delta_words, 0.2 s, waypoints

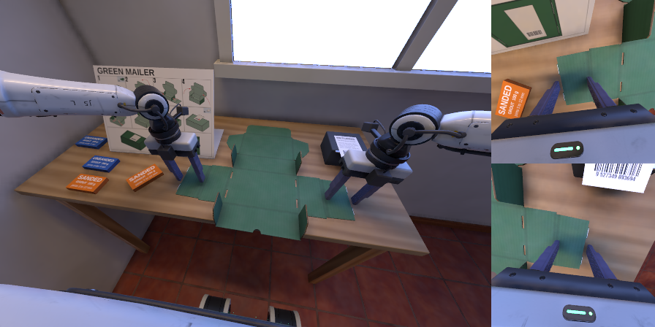R 290 429 262, -8 100 2, 98 8 -16, 69. L -184 429 339, 9 100 -1, 98 -9 -16, 69. Base. Head 8 47. Camera 1245, 0 73 68, 100 0 0

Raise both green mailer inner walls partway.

R down 2 tipaway 0 open 1 L right 1 down 1 away 1 tipaway 0 open 1 B500500500
